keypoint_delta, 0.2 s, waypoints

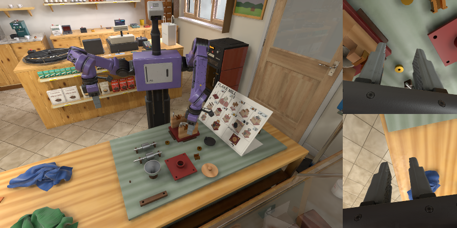R -384 492 762, 0 100 0, 41 0 -91, 30. L 108 666 754, -10 99 -4, -35 -7 -94, 43. Base. Camera 816, 0 59 81, 100 1 0

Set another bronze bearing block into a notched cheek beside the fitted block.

R500500500500500501500500501 L507516465490501514529500491 B500500500
